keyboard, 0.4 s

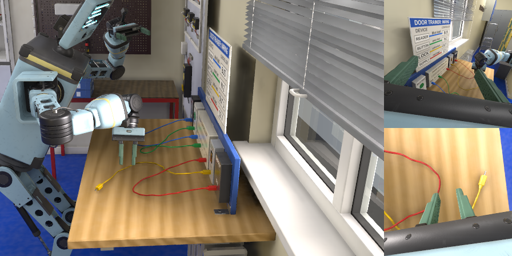R -204 674 1459, 1 90 -43, -98 -8 -19, 32. L -237 320 2040, 57 7 -82, -82 15 -56, 110. Base. Camera 764, 1 35 94, 100 -4 0

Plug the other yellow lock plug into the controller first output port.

R> a49 f3 s3 k6 e13 l3
